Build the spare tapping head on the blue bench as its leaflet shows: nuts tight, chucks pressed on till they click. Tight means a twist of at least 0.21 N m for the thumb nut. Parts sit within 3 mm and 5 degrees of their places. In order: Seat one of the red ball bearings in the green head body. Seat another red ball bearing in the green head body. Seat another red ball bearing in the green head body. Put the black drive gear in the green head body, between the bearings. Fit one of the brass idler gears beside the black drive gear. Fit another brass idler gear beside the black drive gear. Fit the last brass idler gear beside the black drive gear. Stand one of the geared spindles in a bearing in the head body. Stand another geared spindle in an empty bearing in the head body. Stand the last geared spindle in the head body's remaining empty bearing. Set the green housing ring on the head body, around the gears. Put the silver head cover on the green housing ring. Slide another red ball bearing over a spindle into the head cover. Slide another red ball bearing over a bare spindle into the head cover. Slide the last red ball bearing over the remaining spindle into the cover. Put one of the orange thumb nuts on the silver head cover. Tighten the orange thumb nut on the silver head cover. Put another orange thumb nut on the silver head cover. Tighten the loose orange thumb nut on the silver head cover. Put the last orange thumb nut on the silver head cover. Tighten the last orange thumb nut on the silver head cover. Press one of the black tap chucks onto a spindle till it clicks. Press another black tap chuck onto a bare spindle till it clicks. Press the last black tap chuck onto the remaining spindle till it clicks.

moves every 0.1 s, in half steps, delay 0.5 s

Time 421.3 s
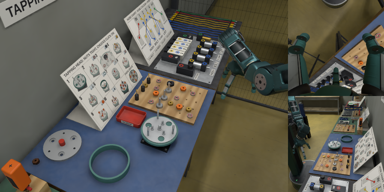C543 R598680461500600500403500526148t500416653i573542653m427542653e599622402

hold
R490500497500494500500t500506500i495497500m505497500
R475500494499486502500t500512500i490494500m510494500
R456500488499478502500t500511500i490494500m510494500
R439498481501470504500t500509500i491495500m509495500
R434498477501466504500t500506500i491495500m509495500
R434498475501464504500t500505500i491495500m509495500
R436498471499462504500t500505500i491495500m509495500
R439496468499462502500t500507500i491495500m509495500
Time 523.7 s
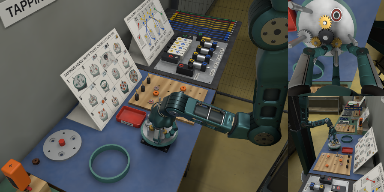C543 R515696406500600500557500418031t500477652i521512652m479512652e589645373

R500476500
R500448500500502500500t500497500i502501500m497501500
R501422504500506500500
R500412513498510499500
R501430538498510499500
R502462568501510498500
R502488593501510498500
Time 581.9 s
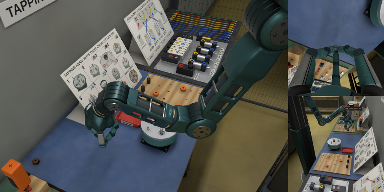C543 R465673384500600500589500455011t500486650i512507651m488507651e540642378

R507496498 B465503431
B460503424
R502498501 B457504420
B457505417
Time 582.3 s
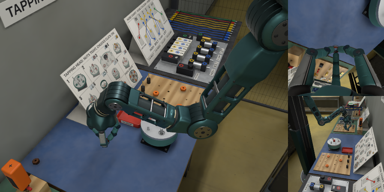C543 R467673386501600500588499453011t500486650i512507651m488507651e542642377

R498500499500502500500 B458505420
B459504428
B463504438
B470503448
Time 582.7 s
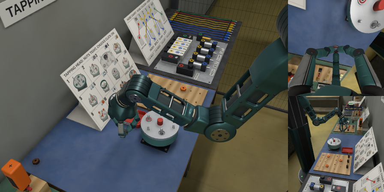C543 R484673396500600500578500437011t500486650i512507651m488507651e555642374

R498502499 B478503462
B486502478
B494502492
R495502503500498500500 B497502499
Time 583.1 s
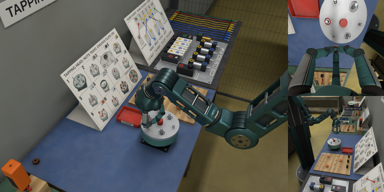C543 R506673405500600500562500421011t500486650i512507651m488507651e570642368

B497502499
hold
hold
hold
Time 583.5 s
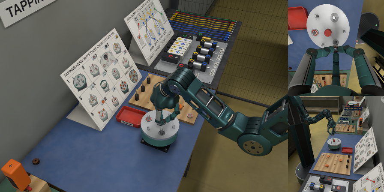C543 R517673407500600500553500415011t500486650i512507651m488507651e578642363

hold
hold
R496512501 B500500500
R494522498
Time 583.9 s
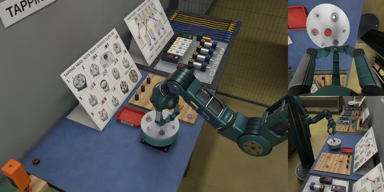C543 R517673406500600500554500416011t500486650i512507651m488507651e579642362

R497528497
R499526497
R498516499
R499506502
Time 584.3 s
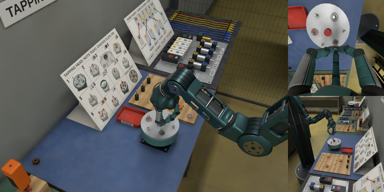C543 R516673406500600500554500416011t500486650i512507651m488507651e579642362

hold
hold
hold
R501502498
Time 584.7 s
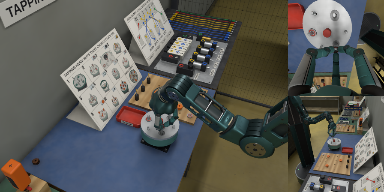C543 R516679406500600500554500416011t500486650i512507651m488507651e580643361

R501504498
R501508498
R501510498
R501510498
R500510500
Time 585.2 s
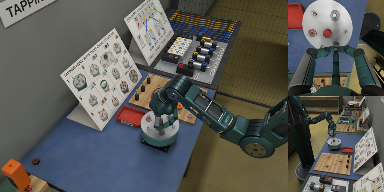C543 R516679406500600500554500416011t500486650i512507651m488507651e580643361

hold
hold
hold
R503510499499500504500
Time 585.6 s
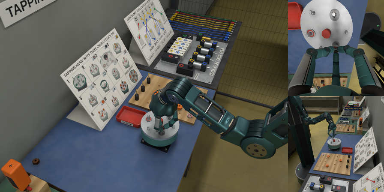C543 R516681406500600500554500416011t500486650i512507651m488507651e581643361

R504520499500500506500
R504522499499500508500
R503518499499500510500
R504514499500500506500
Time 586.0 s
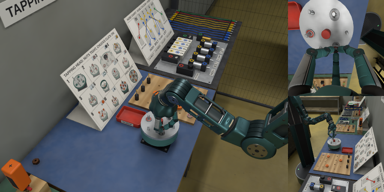C543 R516682406500600500554500416011t500486650i512507651m488507651e581643360

R504508501
R499504504493500496500
R496502507487500488500
R492502506493500483500
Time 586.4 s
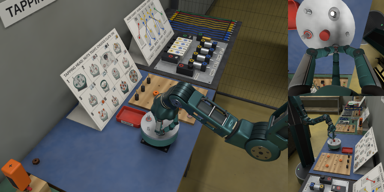C543 R516686405495600499554502416011t500486650i512507651m488507651e584644359

R490502499504498482500
R494500494514498490500
R499498491520500498500
R503500490516500509500
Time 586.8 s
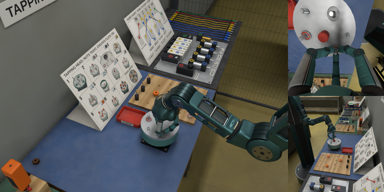C543 R516687406495600496554499416011t500486650i512507651m488507651e585644359

R508500494507500517500
R508500501496500513500
R507502504487500507500
R501502504490500499500
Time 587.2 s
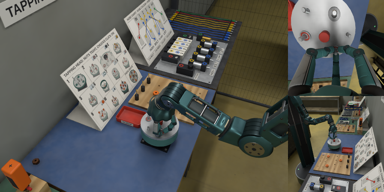C543 R516687406505600500554497416011t500486650i512507651m488507651e579642361

R497504503496500492500
hold
R498500499
hold
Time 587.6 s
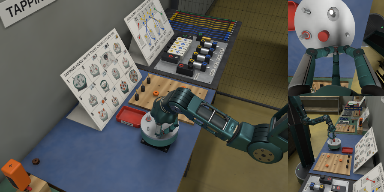C543 R516687405497600503554504416011t500485650i512507651m489507651e585644358

hold
hold
Rt500504498i493496496m507496496
Rt500496501i502501500m497502500
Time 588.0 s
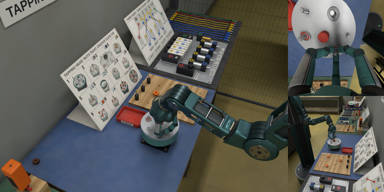C543 R516688405500600500554500416011t500485650i512507651m489507651e583644360

Rt500490502i509505502m491505502
Rt500489502i510506502m489506502
hold
Rt500498501m496502501
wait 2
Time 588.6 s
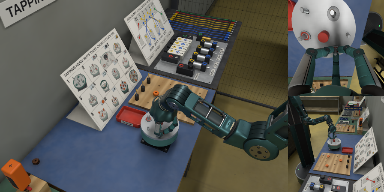C543 R516688405500600500554500416012t500485650i512507650m489507651e582644360

hold
R500478500500506500500
R503456503500512500500t500499500
R514446517500512500500
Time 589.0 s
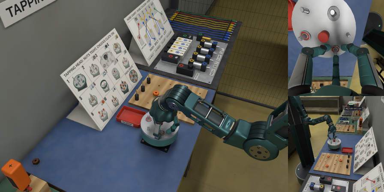C543 R516688405500600500554500416034t500475653i522513653m478513653e582644360

R528448532500512500500
R546462552501514498500
R561482567499514497500
R567494574498514499500
R566496575500514500500
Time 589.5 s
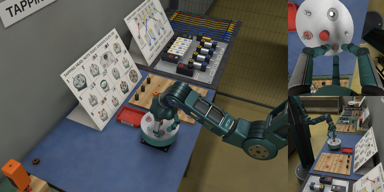C543 R516683406499600500550500413034t500475653i522513653m478513653e581643360

R564496575501514498500
R565496573501512498500
R567496574502512501500
R563496572502514501500
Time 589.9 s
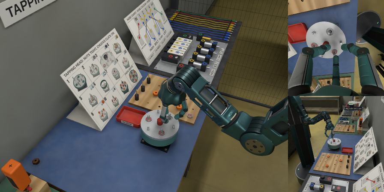C543 R525675416500600500541500409034t500474653i522513653m478513653e582643364

R552496561501514498500
R541496544501512498500
R522498522502508501500
hold
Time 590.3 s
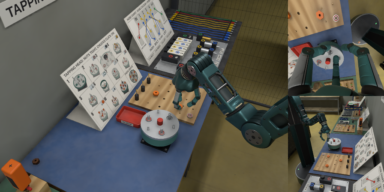C543 R540674432500600499532499405035t500474653i522513653m478513653e585642370

R500500500
R498500499501500498500
hold
hold
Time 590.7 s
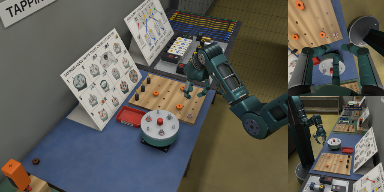C543 R551674445500600499522499403035t500474653i522513653m478513653e587641376

B500500501
R500500500 B498500511
B496500525
B495500535
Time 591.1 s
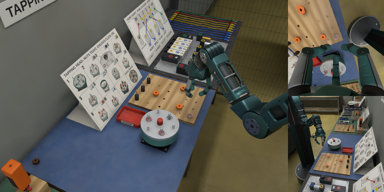C543 R552673446500600500521500402035t500474653i522513653m478513653e587641376

B496500531
B498500517
B503500504
B506500498
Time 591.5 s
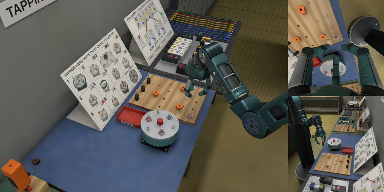C543 R551674445500600500522500402035t500474653i522513653m478513653e587641376

B506500497
B502500491
B500500479
B500500469
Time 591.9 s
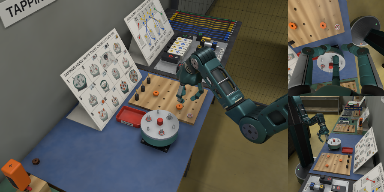C543 R542673438500600500530500405035t500474653i522513653m478513653e584641372

R505498497 B500500470
B500500483
R499502504
R496500501
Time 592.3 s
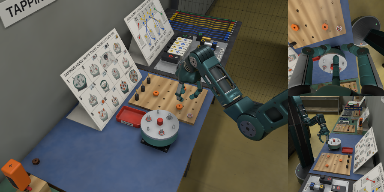C543 R542674441500600500529500404035t500474653i522513653m478513653e583641374

hold
hold
hold
hold
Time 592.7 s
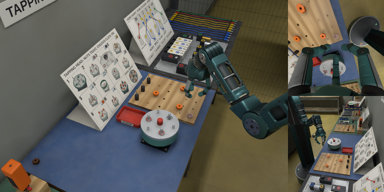C543 R552673446500600500521500402035t500474653i522513653m478513653e587641376

hold
hold
hold
R501516498
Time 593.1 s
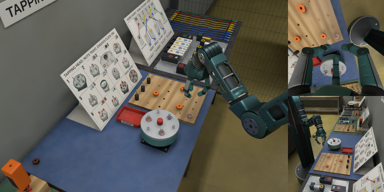C543 R551674446500600500522500402035t500474653i522513653m478513653e587641376

R503536499
R503560499
R502576501
R500584500
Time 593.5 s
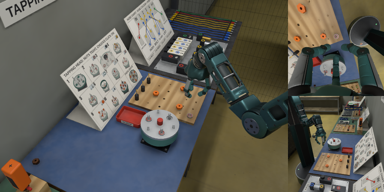C543 R551674446500600500522500402035t500474653i522513653m478513653e587641376

R500580500
R501566498
R501548498
R500526500
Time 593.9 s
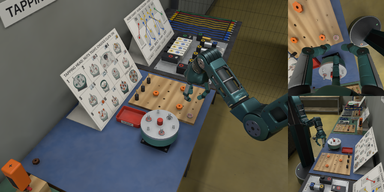C543 R551681445500600500522500402035t500474653i522513653m478513653e588641374

hold
hold
hold
R500508500
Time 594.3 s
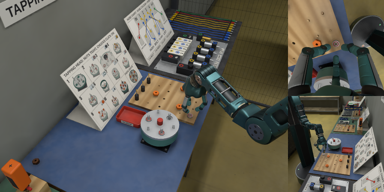C543 R551698445500600500522500402035t500474653i522513653m478513653e589642372

R502516501
R502522501
R499524502
R499520502
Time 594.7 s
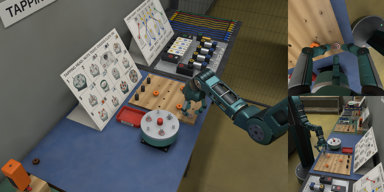C543 R551701445500600500522500402035t500474653i522513653m478513653e589643372

R500512500
hold
hold
Rt500504500i497499500m503498500
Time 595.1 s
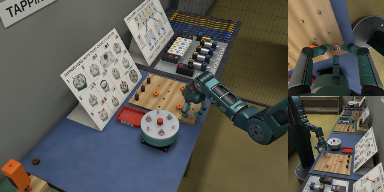C543 R551705446500600500522500402035t500474653i522513653m478513653e589643372

Rt500506500i496497500m505497500
Rt500506500m505497500
Rt500506500i495497500m505497500
Rt500506500i495497500m506497500
Rt500501499i495497500m502499499
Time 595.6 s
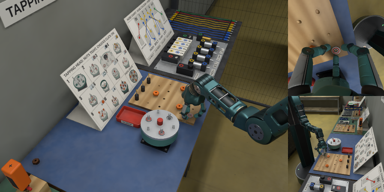C543 R551707446500600500522500402035t500474653i522513653m478513653e589642372

Rt500504498i496498498m506497497
Rt500507497i493496496m509495495
Rt500507497
Rm507496497
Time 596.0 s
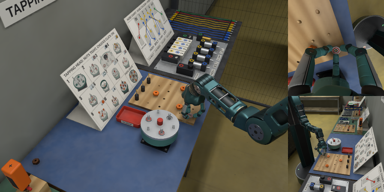C543 R551707446500600500522500402023t500481653i518510653m483510653e589642372

Rt500504498i495497497m506497497
Ri494496497m507496497
Rt500503498i493496496m508495496
R500502500500502500500t500504499i492495496m509495496
